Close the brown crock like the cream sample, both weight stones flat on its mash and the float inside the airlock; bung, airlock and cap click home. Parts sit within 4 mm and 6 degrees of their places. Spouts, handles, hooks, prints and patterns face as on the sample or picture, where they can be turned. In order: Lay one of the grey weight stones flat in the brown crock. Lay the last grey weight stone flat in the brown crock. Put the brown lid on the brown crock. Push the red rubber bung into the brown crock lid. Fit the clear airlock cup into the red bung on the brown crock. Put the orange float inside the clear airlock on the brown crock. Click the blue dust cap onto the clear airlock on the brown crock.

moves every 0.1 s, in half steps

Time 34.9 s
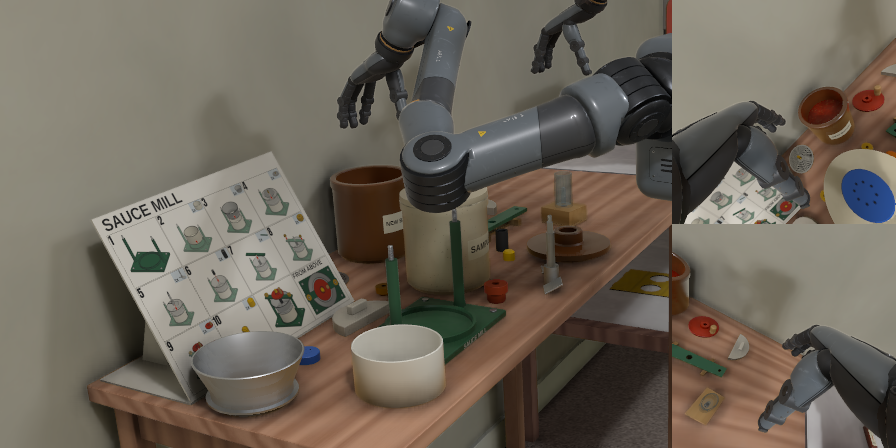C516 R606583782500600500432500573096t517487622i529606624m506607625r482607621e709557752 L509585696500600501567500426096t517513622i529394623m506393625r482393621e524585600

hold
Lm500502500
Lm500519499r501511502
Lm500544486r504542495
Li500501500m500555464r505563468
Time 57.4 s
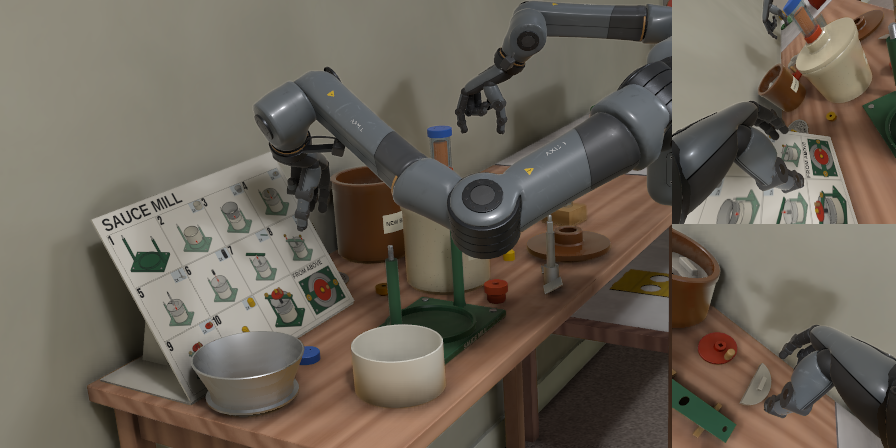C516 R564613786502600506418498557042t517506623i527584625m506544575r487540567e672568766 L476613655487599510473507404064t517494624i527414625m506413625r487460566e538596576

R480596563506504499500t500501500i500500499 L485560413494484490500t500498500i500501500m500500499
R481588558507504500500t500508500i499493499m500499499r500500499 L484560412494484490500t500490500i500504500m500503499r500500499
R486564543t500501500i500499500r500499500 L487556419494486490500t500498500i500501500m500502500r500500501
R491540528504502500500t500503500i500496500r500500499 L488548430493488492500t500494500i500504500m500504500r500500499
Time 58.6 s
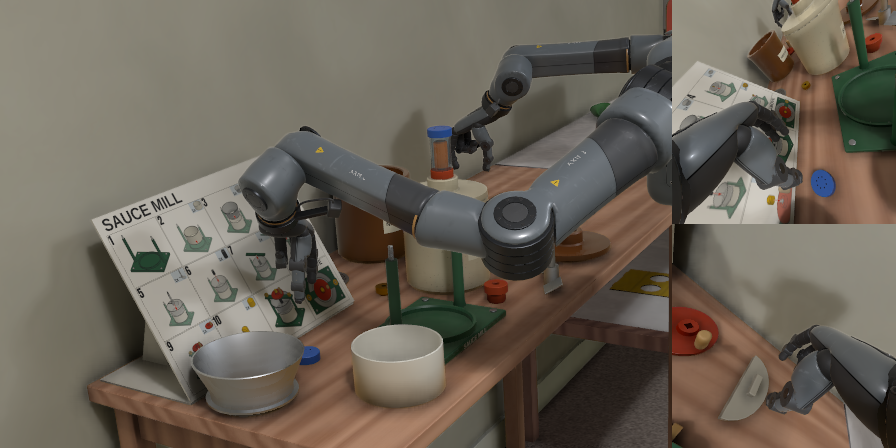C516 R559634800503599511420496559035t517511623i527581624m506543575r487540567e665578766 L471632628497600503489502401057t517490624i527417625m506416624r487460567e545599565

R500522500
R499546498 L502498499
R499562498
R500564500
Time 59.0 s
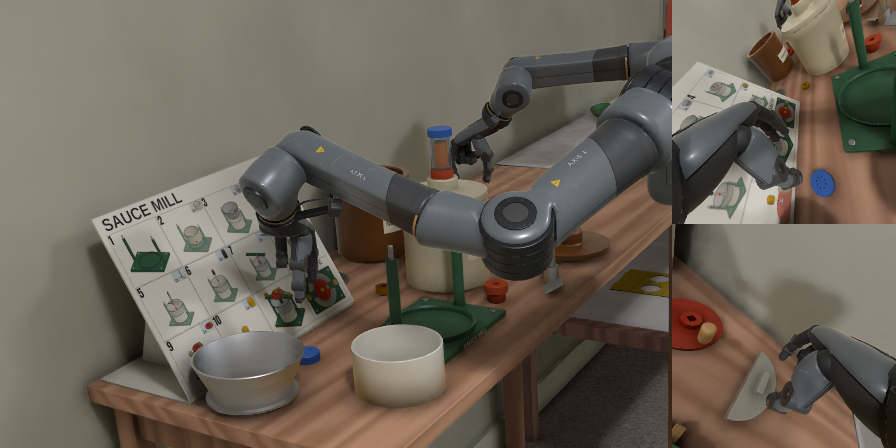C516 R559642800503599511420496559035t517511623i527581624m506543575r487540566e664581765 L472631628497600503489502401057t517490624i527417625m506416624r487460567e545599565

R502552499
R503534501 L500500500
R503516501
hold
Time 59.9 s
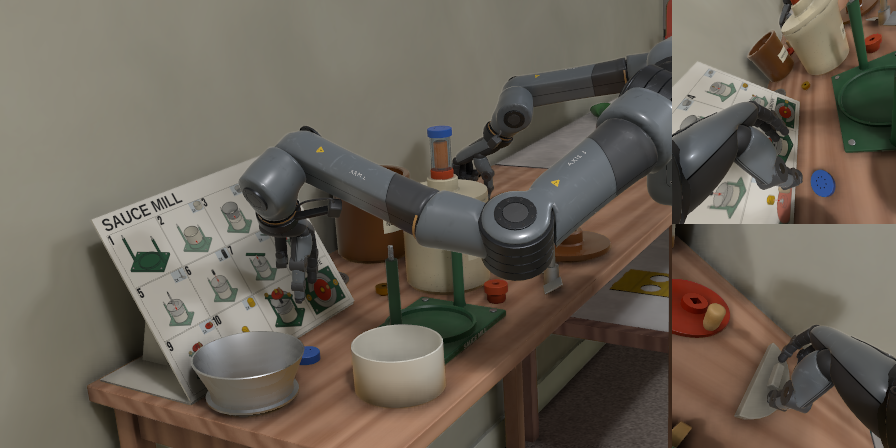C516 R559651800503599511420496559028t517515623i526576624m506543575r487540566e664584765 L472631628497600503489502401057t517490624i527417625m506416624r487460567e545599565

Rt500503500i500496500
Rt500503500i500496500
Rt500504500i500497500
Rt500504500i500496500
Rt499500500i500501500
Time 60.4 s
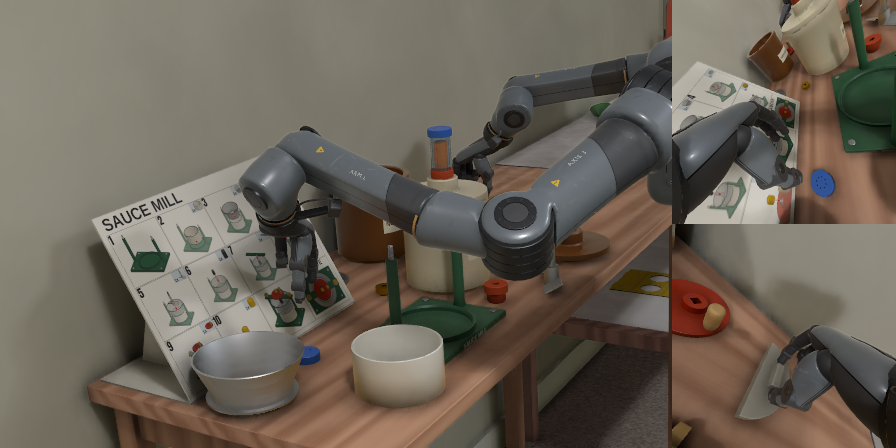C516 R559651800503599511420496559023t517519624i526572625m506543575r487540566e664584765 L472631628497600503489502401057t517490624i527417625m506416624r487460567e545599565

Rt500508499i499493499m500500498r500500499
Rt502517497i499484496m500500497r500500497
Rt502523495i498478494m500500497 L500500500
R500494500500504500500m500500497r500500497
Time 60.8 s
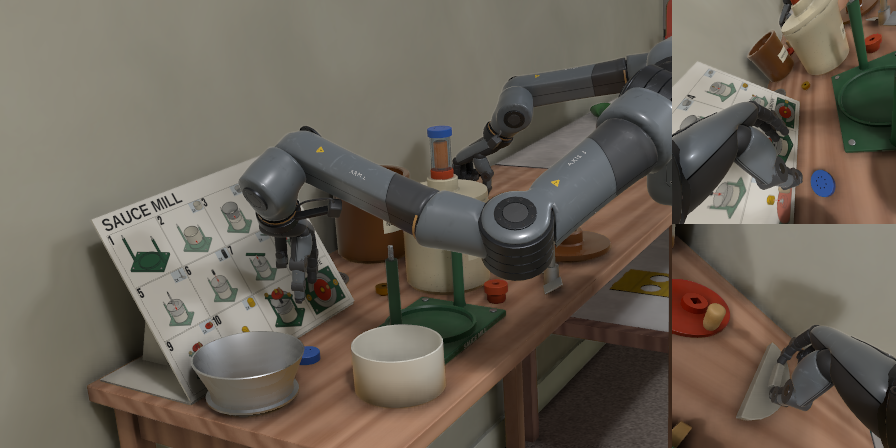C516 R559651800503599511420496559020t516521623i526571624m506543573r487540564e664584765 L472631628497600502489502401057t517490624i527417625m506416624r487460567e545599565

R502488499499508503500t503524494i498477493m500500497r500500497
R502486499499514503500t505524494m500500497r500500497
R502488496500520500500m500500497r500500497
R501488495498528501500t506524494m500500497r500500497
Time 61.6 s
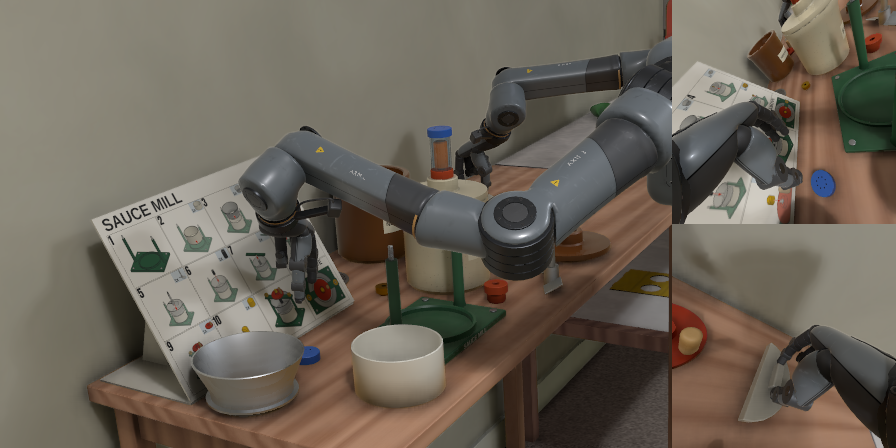C516 R560647798504600507447496585020t515521623i526570625m506544565r487541558e660584765 L472631628497600502489502401057t517490624i527417625m506416624r487460567e545599565

R506496494500538500500t506524494m500501498r500501499
R503496493500538500500
R503496493500538500500
R504496495500538500500
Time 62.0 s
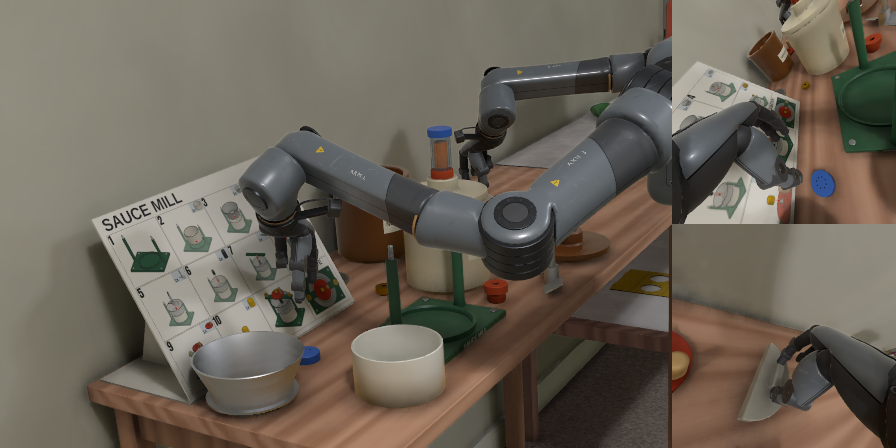C516 R561647797506600505473497596020t516521624i526570625m506545563r487542557e655585764 L472632628497600502489502401057t517490624i527417625m506416624r487460567e545599565

R504496495500538500500
R504498495499538498500
R504498495499538498500e467514492
R504500495499538498500
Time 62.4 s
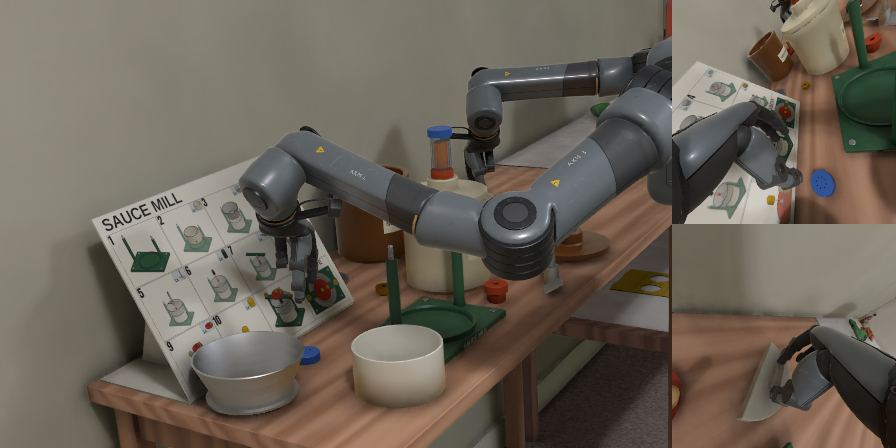C516 R562647796507600503502497600020t516521624i526570625m506545563r487542557e648587763 L472632628497600502489502401057t517490624i527417625m506416624r487460567e545599565

R505502492499538498500e466492495
R504500495500538500500e461476498
R504498495500538500500
R505502492499538498500e461484493
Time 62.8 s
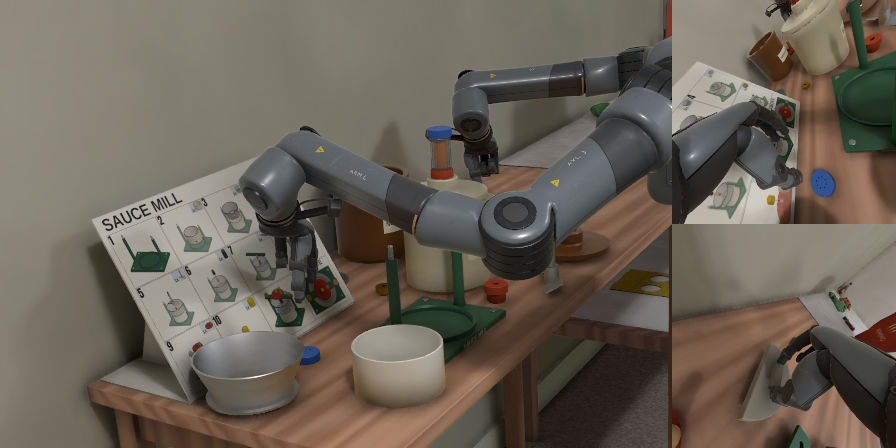C516 R563647795508600500530498595020t516521624i526570625m506545563r487542557e641585762 L472632628497600502489502401057t517490624i527417625m506416624r487460567e545599565

R505504492500538496500e460478491
R504502495501538497500e454482490
R504504495501536497500
R502504496501528497500
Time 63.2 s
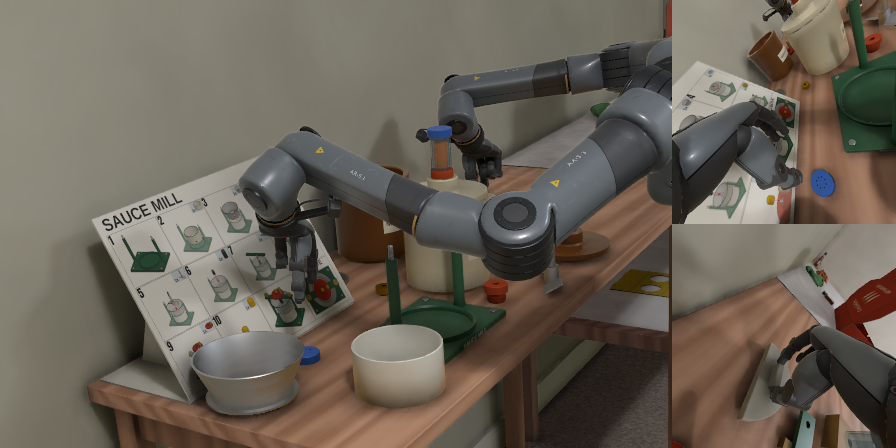C516 R564648793510600498556497583020t516521624i526570625m506545563r487542557e632582760 L472632628497600502489502401057t517490624i527417625m506416624r487460567e545599565

R502506496499522498500
R502506499500514500500e482496494
R502508499500508500500t506524494r500501500
R502504499500504500500
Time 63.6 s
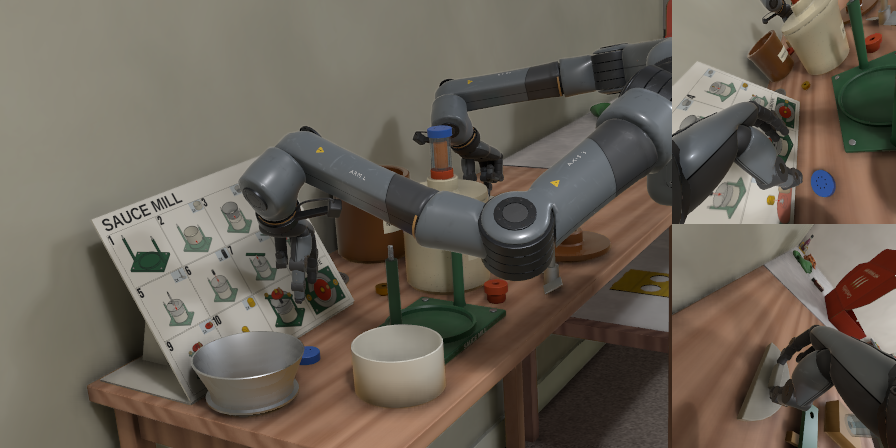C516 R564650793510599496565496576020t516521624i526570625m506545563r487542557e628582758 L472632628497600502489502401057t517490624i527417625m506416624r487460567e545599565

R502502499
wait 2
Rt503513498i499488497
Rt499500500i500499500
R500498500t500499500i500501500
Rt500499500i500501500
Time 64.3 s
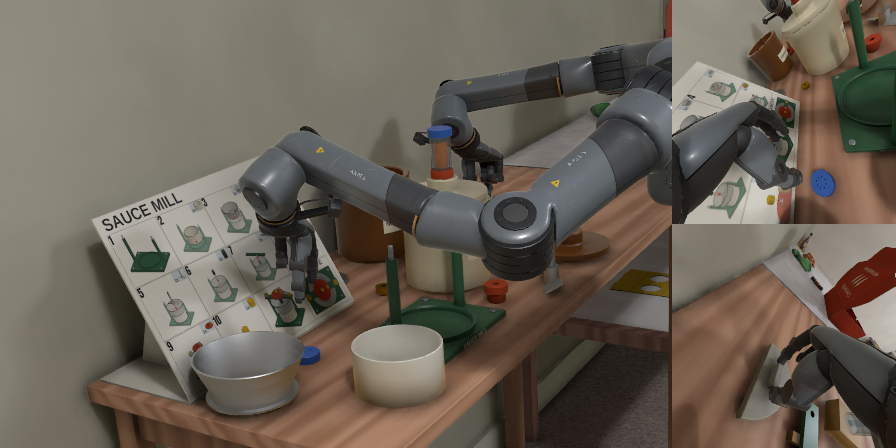C516 R564650793510599496566496575024t516518624i526572625m506545563r486543557e628582758 L472632628497600503489502401057t517490624i527417625m506416624r487460567e545599565

Rt500498500i500502500
R500498500t500498500i500502500
R500486500t501492500i501508500m500499504r500499504
R500472500t501494500m500499507r500499505
R502474499m500499508r500499505
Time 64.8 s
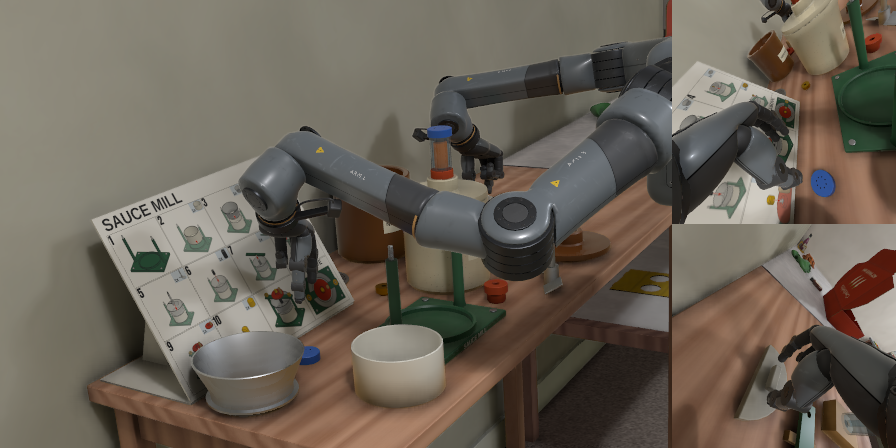C516 R564648793510599496566496575033t517512624i526579625m506544567r487542560e629581758 L472632628497600503489502401057t517490624i527417625m506416624r487460567e545599565

R502484499m500500506r500499505
R500502500m500500504r500499504
R500516500m500501503r500499504
R500516500
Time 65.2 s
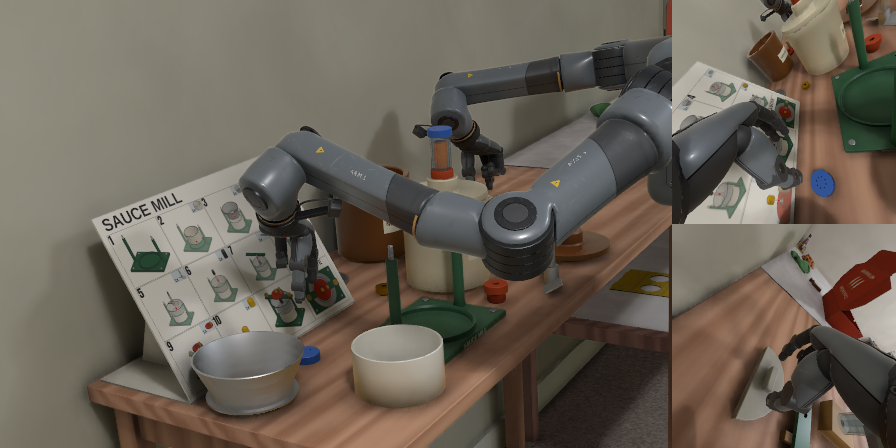C516 R565647793510599496566496575035t517511624i527581625m506543574r487541565e629581758 L472632628497600503489502401057t517490624i527417625m506416624r487460567e545599565

hold
hold
hold
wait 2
Rt500498500i500504501m500500504
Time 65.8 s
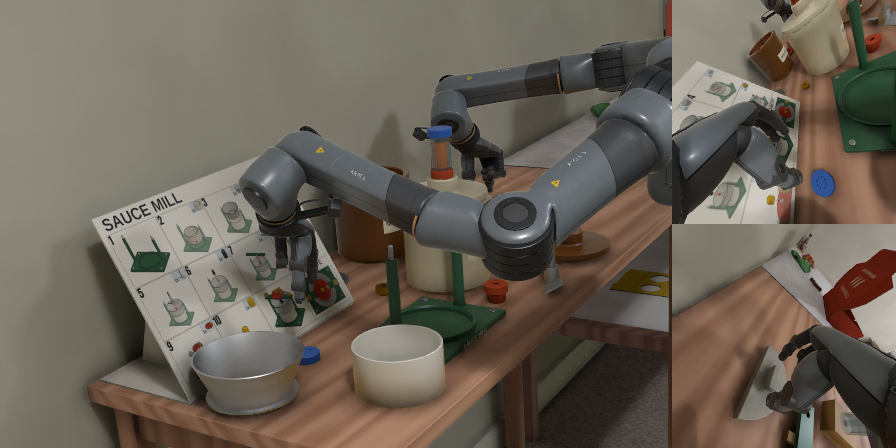C516 R564648793510599496566496575035t517511624i527581625m506544575r487540567e629581758 L472632628497600503489502401057t517490624i527417625m506416624r487460567e545599565

Rt500490501i501510501m500505522
Rt500482500i502519500m500527542
Rt500480498i502518499m500552543
Rt500486497m500551525
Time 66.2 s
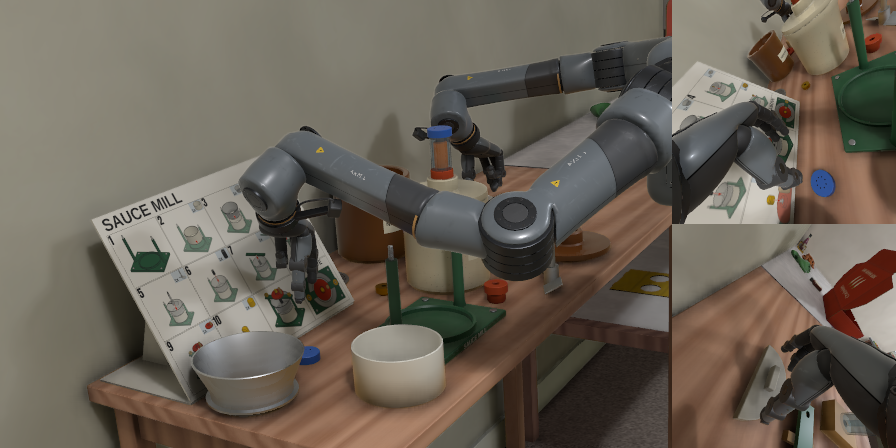C516 R564648793510599496566496575083t517492623i529602625m506581623r487540567e629581758 L472632628497600503489502401057t517490624i527417625m506416624r487460567e545599565

Ri501506498m500536507
Rm500518500
hold
hold
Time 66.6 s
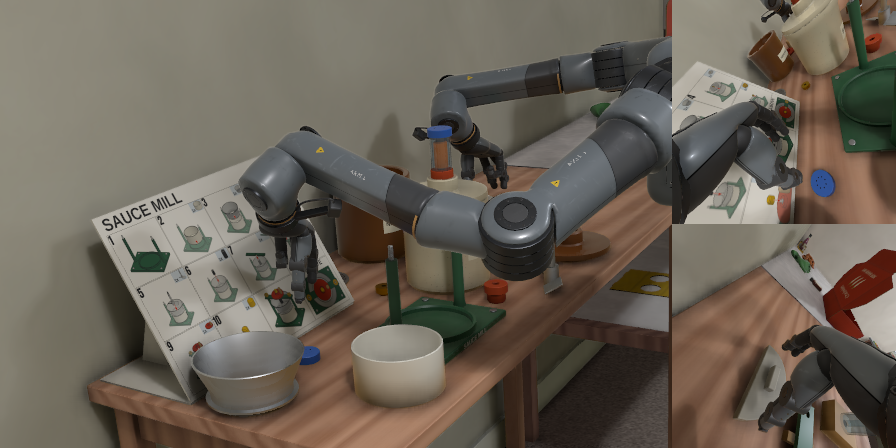C516 R565648793510599496566496575096t517487622i529604624m506607625r487540567e629581758 L472632628497600503489502401057t517490624i527417625m506416624r487460567e545599565

hold
hold
R500482500 L497502483499496498500
R500466500500496500500t500509502i500498501m500497500 L494508466498494497500
R500466500498480501500t500515502i499492501m500491500 L494518459497492495500
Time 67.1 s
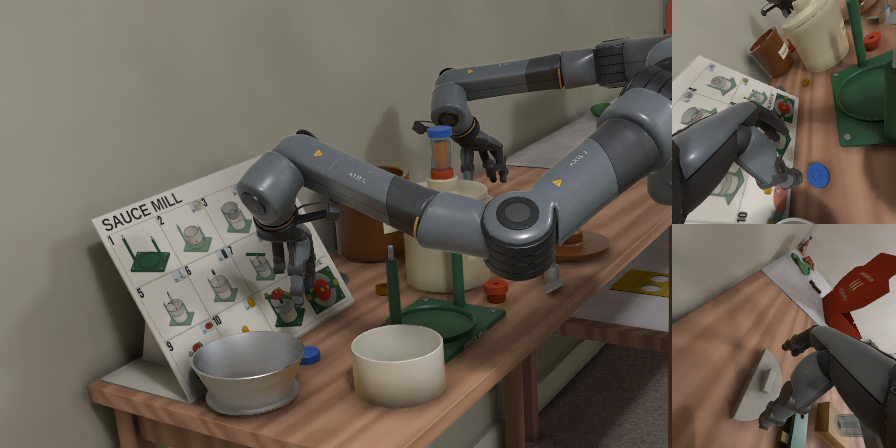C516 R564643793510599496563496577096t517492623i529603625m506605625r487540567e630579759 L471633624499600502492501400057t517490624i527417625m506416624r487460567e546599564

R502478499497466502500t500517501i499489500m500488499 L495526461496492498500
R501486502495454503500t500512500i499489500m500489500 L497530476497496499500
R501490502495448503500t500511500i499491499m500488500 L500528493
R501490502495446503500t500512500i499489500m500488500 L500518500
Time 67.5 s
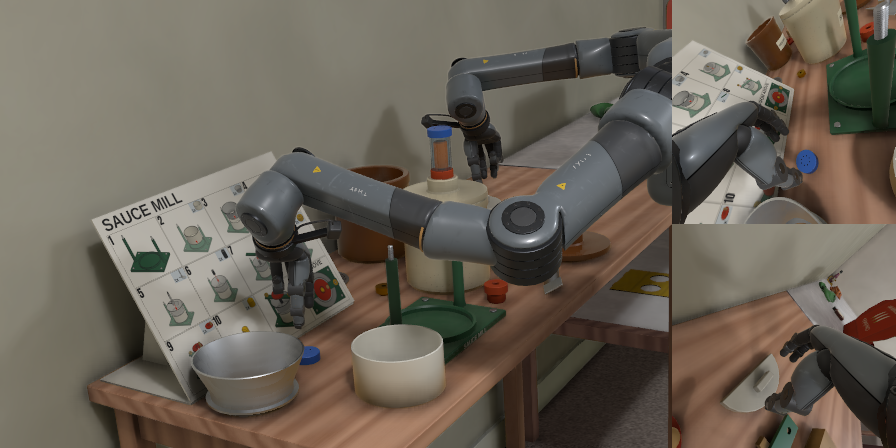C516 R564640793510599497533500595063t517509624i527588625m506590625r487540567e639576763 L470639619500600500495500400057t517490624i527417625m506416624r487460567e547600562

R498490501493448504500t500515500i499489500m500488500 L500506500
R498490501494448506500t500513500i499488500m500488500
R500490500496446505500i499488500m500488500
R500490500496446505500t500501500i500495500m500489500
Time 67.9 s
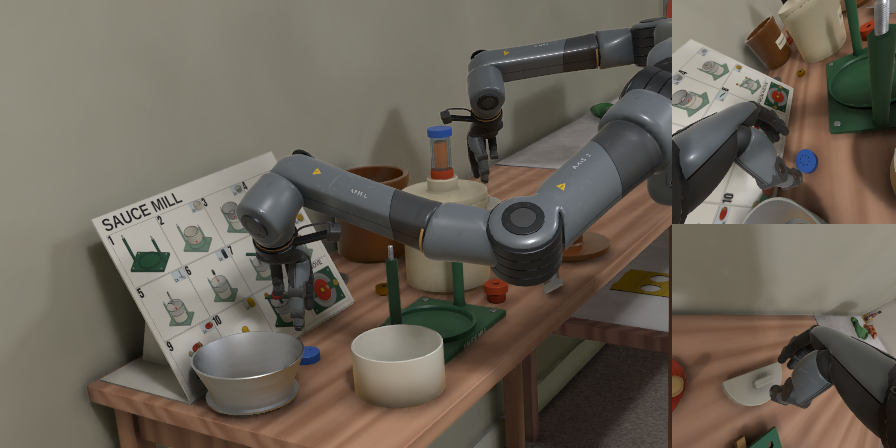C516 R564638793508600496493504600034t517523624i526573625m506574625r487540567e650572766 L470639619500600500495500400057t517490624i527417625m506416624r487460567e547600563

R500492500495448503500t500502500i499495500m500495500
R498492501495448503500t500499500i500499500m500500499
R498490501496446505500t500506499i500495499m500498499r500500499
R501490502496446505500t500501500i500498500m500498500r500499500
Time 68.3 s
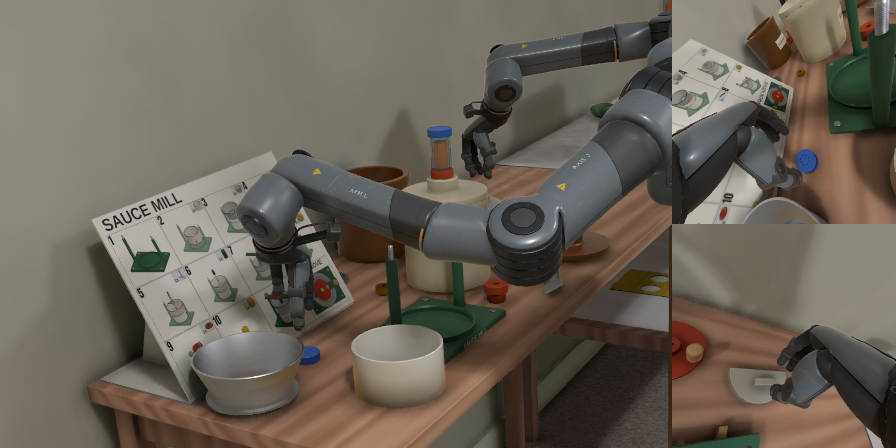C516 R564636793507600496454506589028t517525623i526569624m506570624r487540566e659570767 L470639619500600500495500400057t517490624i527417625m506416624r487460567e547600562

R501490502496446505500t500505499i500497500m500498500r500500499
R500492500496450505500t500499500i500500501r500500501
R499494503496456505500
R499496503497468502500i500501500m500500501
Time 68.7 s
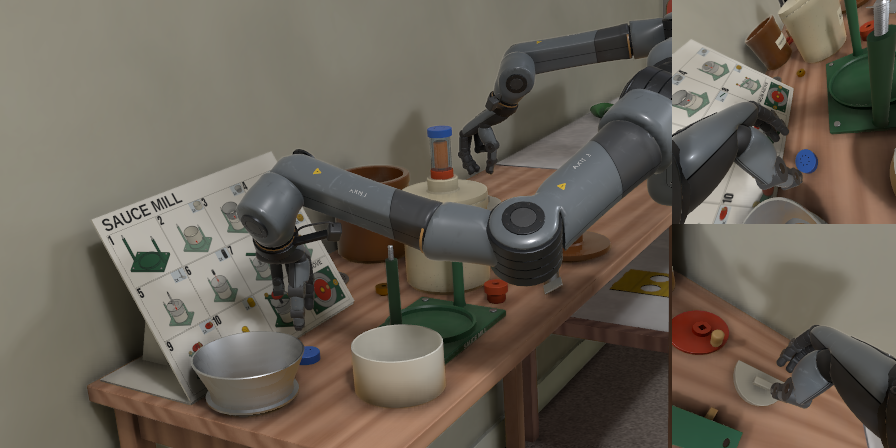C516 R564635794506600496426507567027t517526623i525569625m506569624r487540567e666569766 L470639619500600500495500400057t517490624i527417625m506416624r487460567e547600562

R500498500498478501500
hold
R500498500
hold
hold
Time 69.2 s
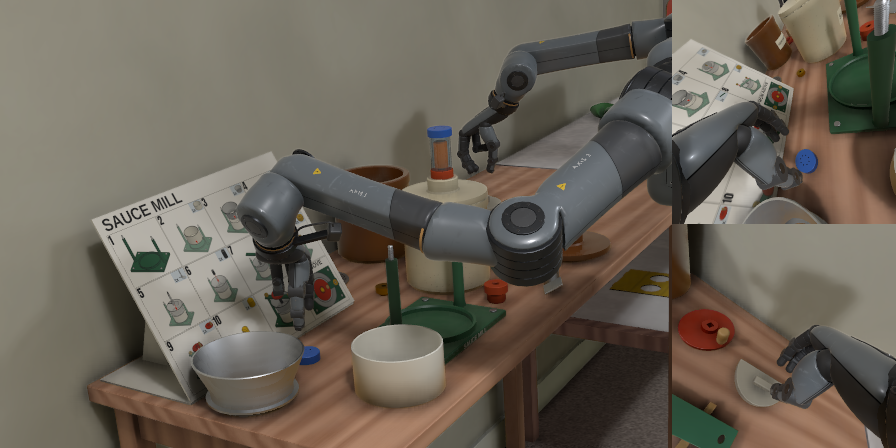C516 R564634794506600496422507562028t517525623i526569625m506569625r487540567e667569766 L470639619500600500495500400057t517490624i527417625m506416624r487460567e547600562

hold
R500522500500496500500
R499546503500494500500
R499562503
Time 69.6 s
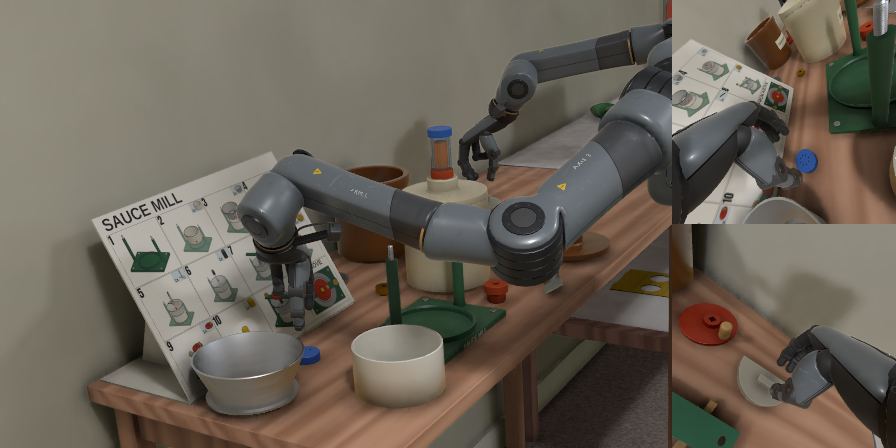C516 R563641794506600496420507560028t517525623i526569625m506569625r487540567e666571766 L470639619500600500495500400057t517490624i527417625m506416624r487460567e547600562

R499562503500498500500
R502550499
R502532499
R500516500
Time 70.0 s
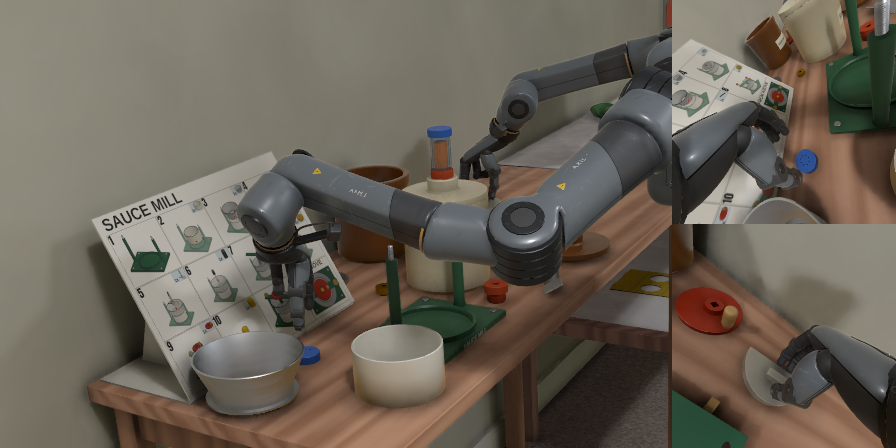C516 R563650794506600496420507559028t517525623i526569625m506569625r487540567e665575766 L470639619500600500495500400057t517490624i527417625m506416624r487460567e547600562

hold
R500500500
hold
Rt500502500i500496500m500496500
R500500500t500504500i499494500m500494500
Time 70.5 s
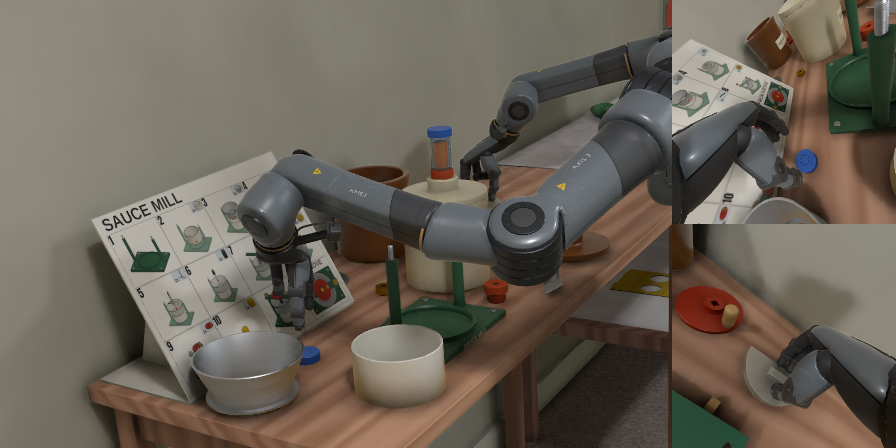C516 R563651794506600496420507560025t517526623i525567625m506567625r487540567e665576766 L470639619500600500495500400057t517490624i527417625m506416624r487460567e547600562

R500502500m500494500
Rt500504501i499494500m500494500
Rt500503501i499494500m500494500
Rt500504500i499494500m500494500
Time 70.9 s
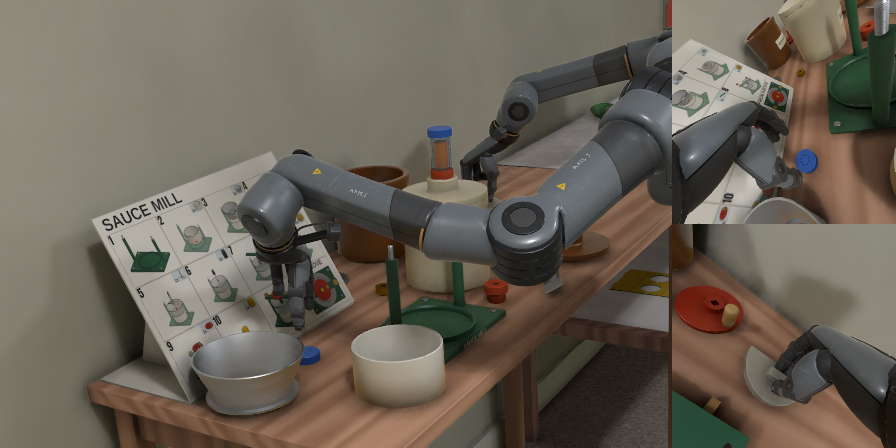C516 R563651794506600496420507560013t517530624i525560625m506560625r487540567e665576766 L470639619500600500495500400057t517490624i527417625m506416624r487460567e547600562

Rt500506499i499494499m500494499
Rt500503499i500498499m500498499
Rt501514496i500494498m500494497r500500498
Rt503525490i499489495m500490494r500500497
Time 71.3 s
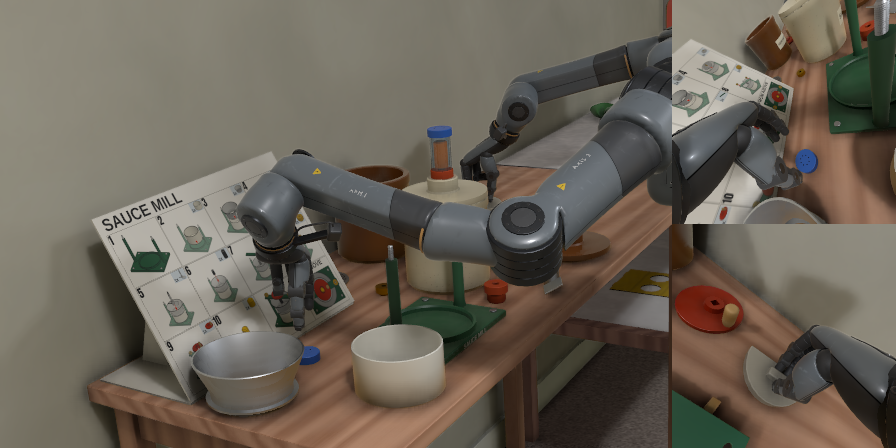C516 R563651794506600496420507560010t517532624i524558625m506558625r487540566e665576766 L470639619500600500495500400057t517490624i527417625m506416624r487460567e547600562

Rt504533486i499484493m500486492r500500497
Rt504531487r500500497
R500496500m500486493r500500497
R500478500r500500497
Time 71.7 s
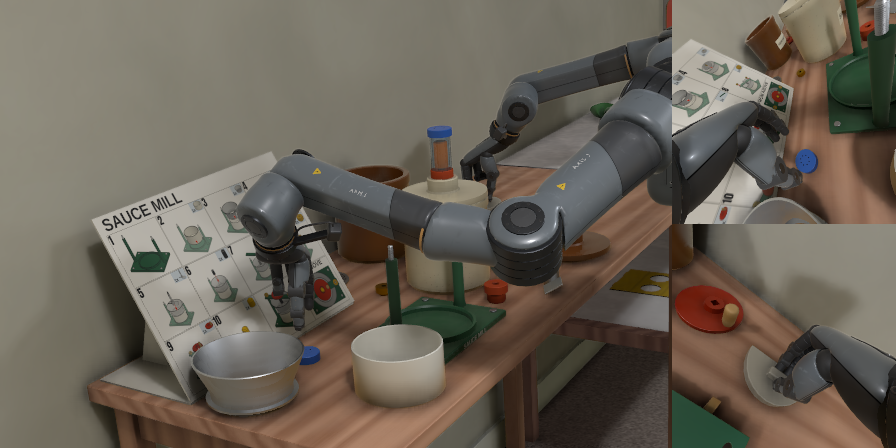C516 R564651794506600496420507560008t517533623i524558624m506558624r487540562e665576766 L470639619500600500495500400057t517490624i527417625m506416624r487460567e547600562

R499458498r500500497
R492434491
R481416481r500501497
R465410465500502500500
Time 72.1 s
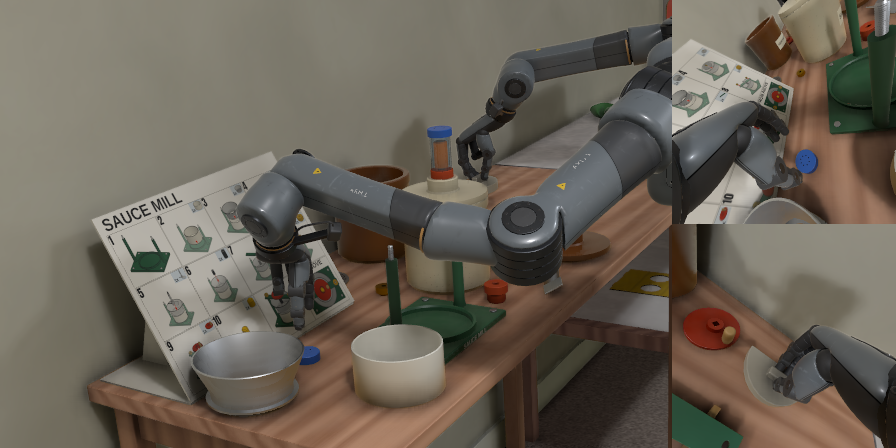C516 R561636792506600496420507560008t517533623i524558624m506558624r487541559e665571766 L470639619500600500495500400057t517490624i527417625m506416624r487460567e547600563

R449418447500504500500
R437424438500504500500r500501498 L499500498
R433432435500506500500
R434434433500506500500
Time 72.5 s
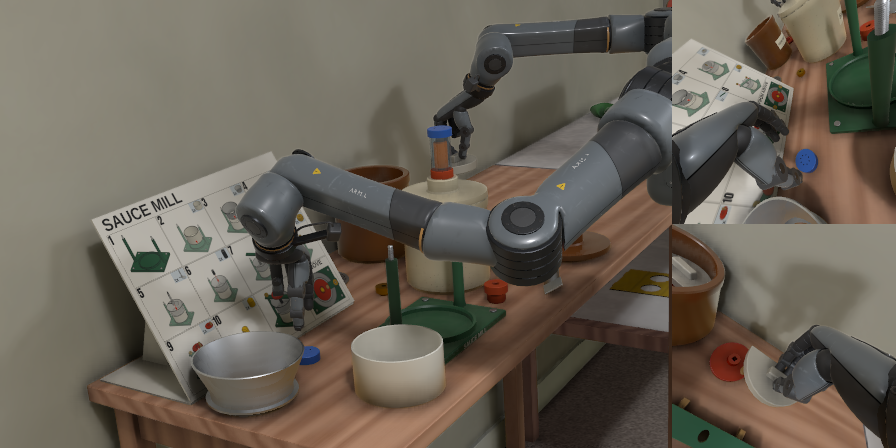C516 R547620778505600496423507563008t517533623i524558624m506558624r487542556e656568766 L470639619500600500495500400057t517490624i527417625m506416624r487460567e547600562

R434434433500506500500
R435436434500504500500
R432440429500504500500
R428456427500506500500
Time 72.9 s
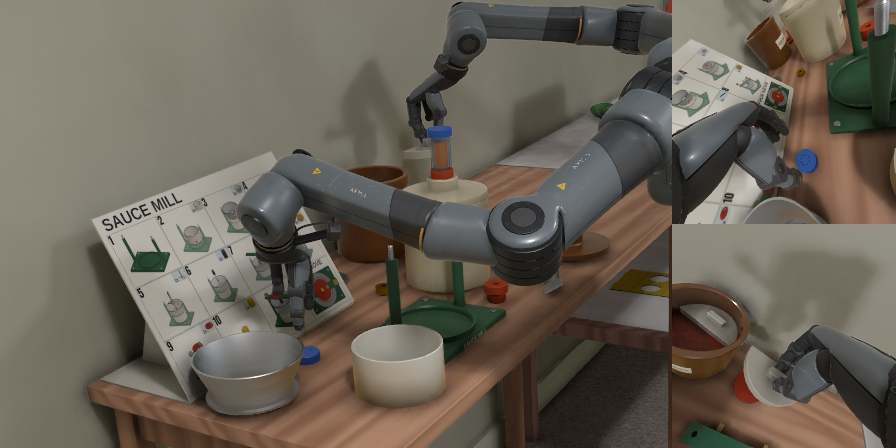C516 R533607763505600496425507566008t517533623i524558624m506558624r487542556e640565764 L470639619500600500495500400057t517490624i527417625m506416624r487460567e547600562

R424470424500506500500
R420482422500506500500
R422492421500506500500
R427498425501506502500
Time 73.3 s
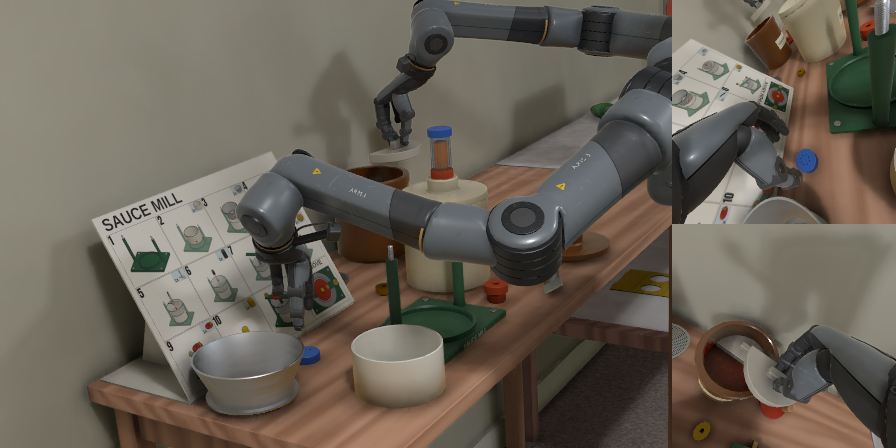C516 R516605746506600495428508569008t517533623i524558624m506558624r487542556e621563755 L470639619500600500495500400057t517490624i527417625m506416624r487460567e547600562

R435498434501506502500
R455500452
R473500470
R488500488
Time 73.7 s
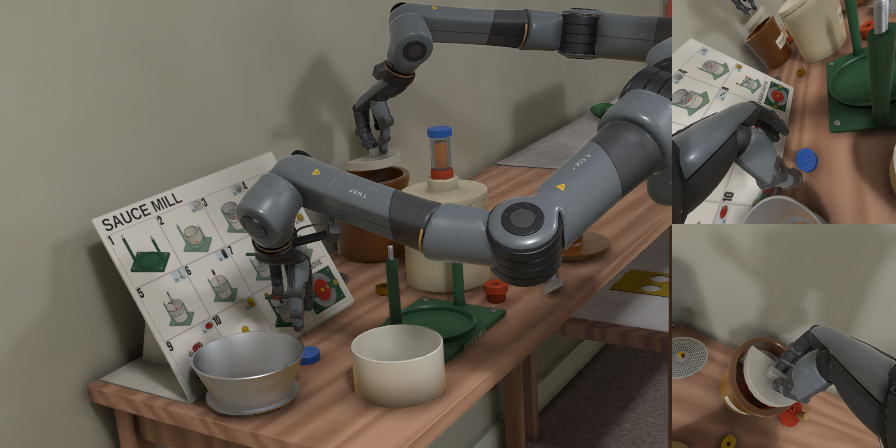C516 R507605736505600495430507571008t517533623i524558624m506558624r487542556e609562746 L470639619500600500495500400057t517490624i527417625m506416624r487460567e547600562

hold
L501500502
L501500502
hold
R501498497
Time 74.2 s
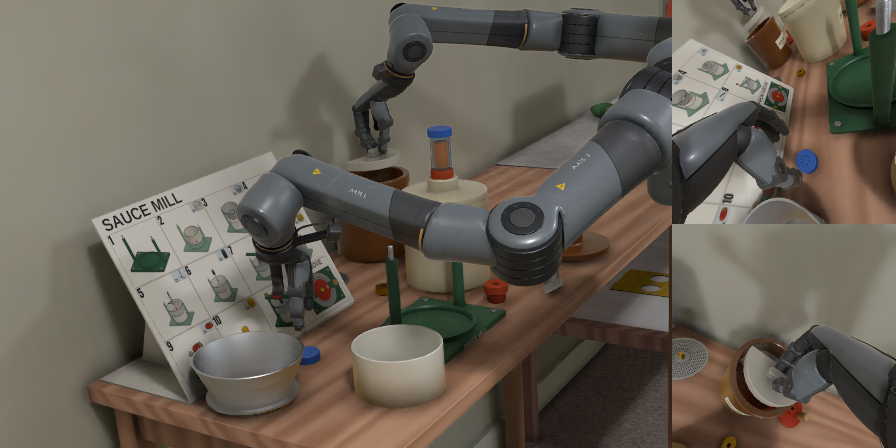C516 R507605736505600495430507571008t517533623i524558624m506558624r487542556e609562746 L470639620500600500495500400057t517490624i527417625m506416624r487460567e547600563

hold
R499498498 L502498496
hold
hold
L500500500
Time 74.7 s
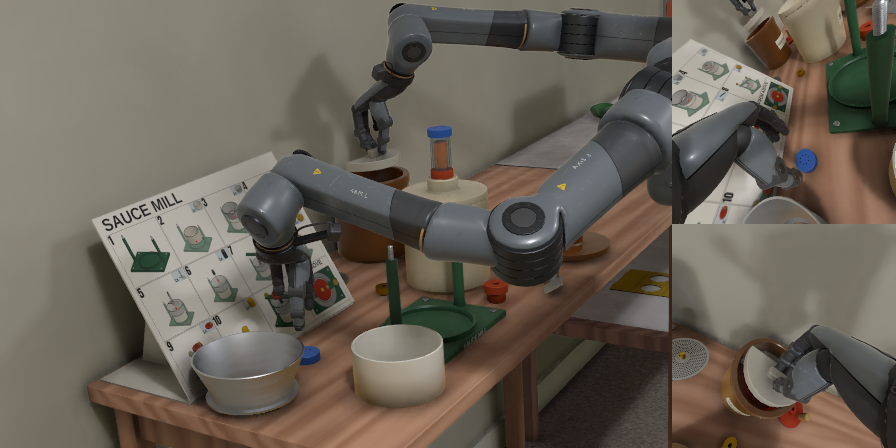C516 R507605736505600495430507571008t517533623i524558624m506558624r487542556e609562746 L470639619500600500495500400057t517490624i527417625m506416624r487460567e547600562

hold
R503498501
R503496501
R504496502500502500500 L501500502
hold
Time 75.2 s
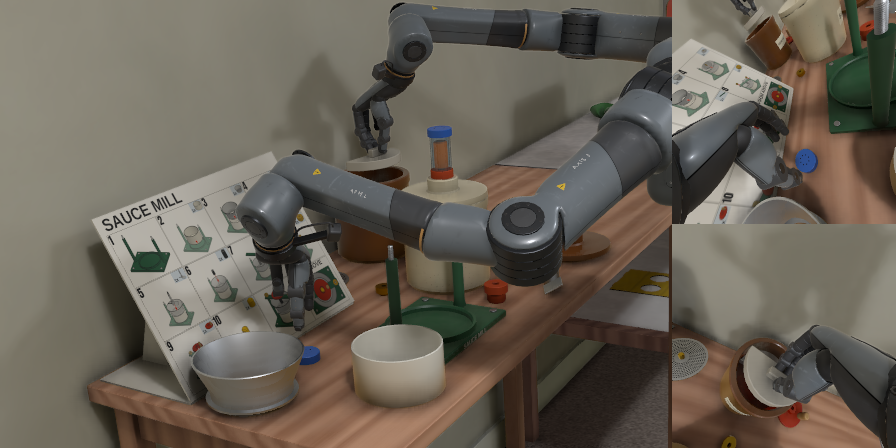C516 R507605737505600495430507571008t517533623i524558624m506558624r487542556e609562746 L470639619500600500495500400057t517490624i527417625m506416624r487460567e547600562

hold
hold
R502516499500498500500
R503536498498496501500
R504544500
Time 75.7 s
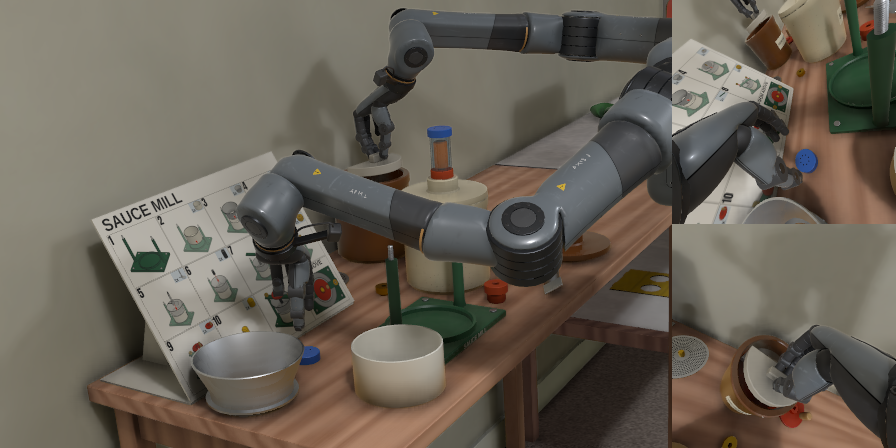C516 R507609736505600495429507570008t517533623i524558624m506558624r487542556e610564747 L470639619500600500495500400057t517490624i527417625m506416624r487460567e547600562

R503542501
R502544499
R501542497
R500542500
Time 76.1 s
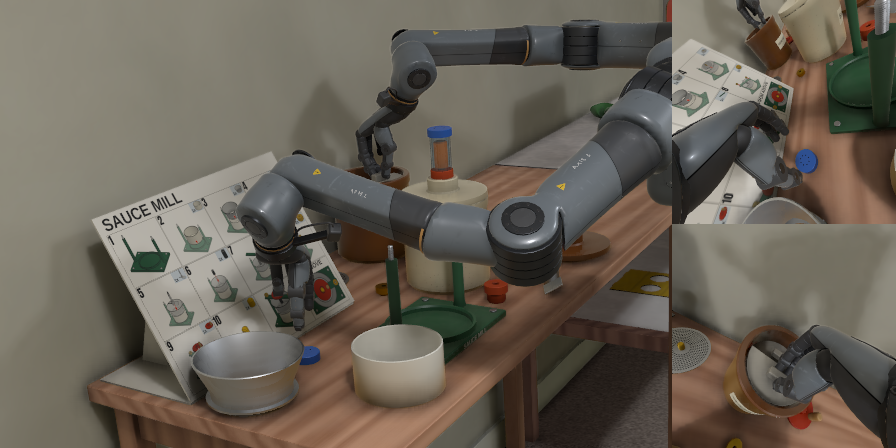C516 R508619736505600495429507570008t517533623i524558624m506558624r487542556e610568747 L470639619500600500495500400057t517490624i527417625m506416624r487460567e547600562

R500538500
R501530502
R503520501
R502508499
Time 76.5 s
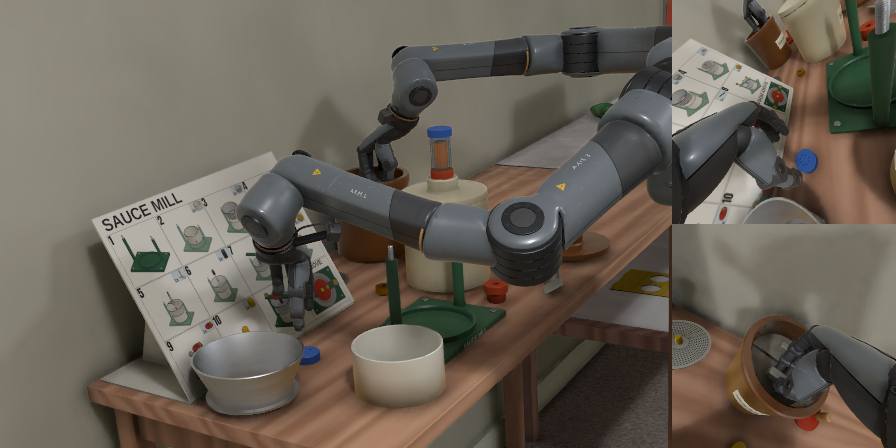C516 R508626737505600495429507570008t517533623i524558624m506558624r487542556e610571747 L470639619500600500495500400057t517490624i527417625m506416624r487460567e547600562

hold
hold
hold
Rt504523491i499488495m500489494r500501500
R499500503t501508498i500496499m500496499r500501500
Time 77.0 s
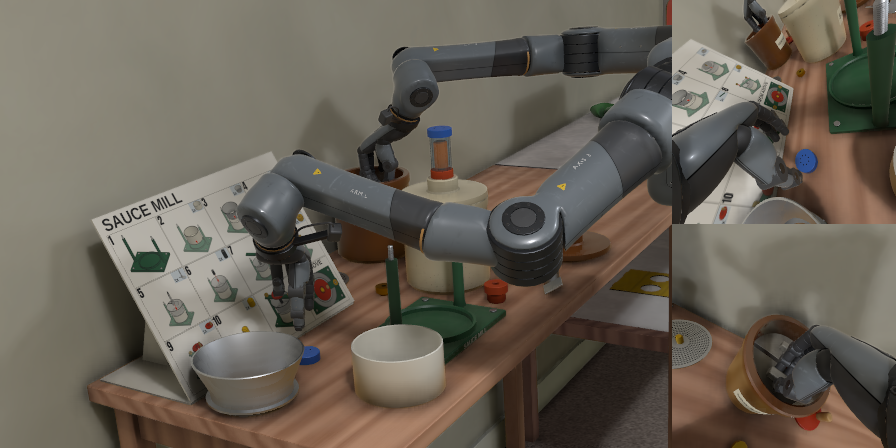C516 R508626736504600495429507570008t517533623i524558624m506557624r486542556e610571747 L470639619500600500495500400057t517490624i527417625m506416624r487460567e547600562

Rt500499500i500501500m500501500r500499500
Rt500499500i500501500m500502500r500499500
R500500500t500499500i500502500m500502500
Rt500499500i500502500m500502500 L500498500
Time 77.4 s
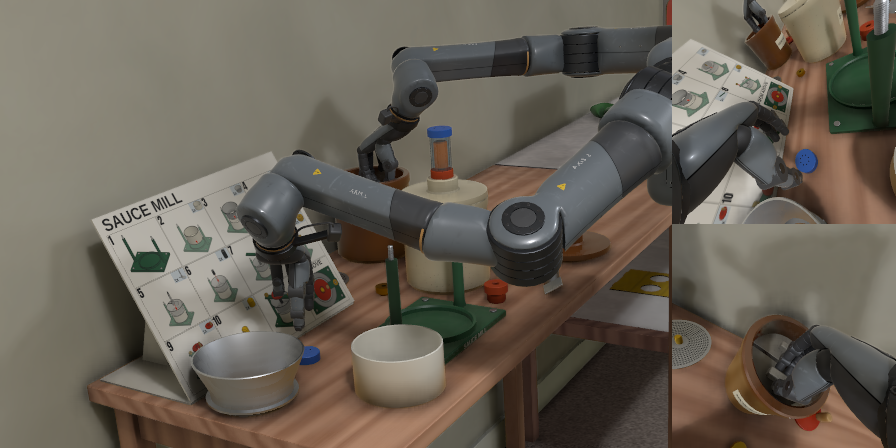C516 R508626737505600495429507570013t517530624i525559625m506560625r487542556e610571747 L470639619500600500495500400057t517490624i527417625m506416624r487460567e547600563

Rt500497500i500504500m500503500
Rm500503500
Rt500499500m500503500r500499503
Rt500501500i500501500r500499505
